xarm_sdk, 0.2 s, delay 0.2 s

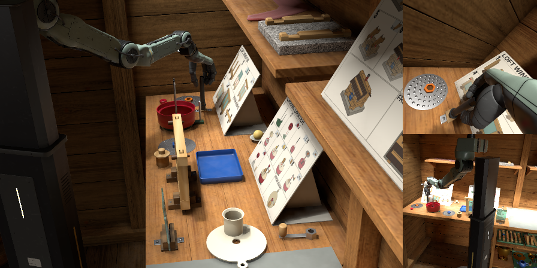R 826 -294 145, 0 1 -100, 87 -49 -1, 33, tips 20 29 148, 27 83 150, 6 80 150, -16 80 146. Base. Camera -1259 -905 954, 86 26 -44, 26 -96 -4
arm.set_servo_cartesian([825.9, -294.0, 145.3, -179.6, -0.2, 60.7])
arm.set_gripper_position(245)
arm.move_thumb(19.7, 29.1, 148.4)
arm.move_index(27.0, 82.6, 149.7)
arm.move_middle(5.6, 80.0, 150.1)
arm.move_ring(-16.1, 79.8, 145.8)
base.move(0.0, 0.0, 0.0)

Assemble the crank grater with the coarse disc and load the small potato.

arm.set_servo_cartesian([826.1, -294.4, 128.9, -179.9, -0.2, 60.7])
arm.set_gripper_position(156)
arm.move_thumb(19.7, 33.8, 148.4)
arm.move_index(27.0, 76.1, 149.7)
arm.move_middle(5.6, 72.0, 150.1)
arm.move_ring(-16.1, 70.2, 145.8)
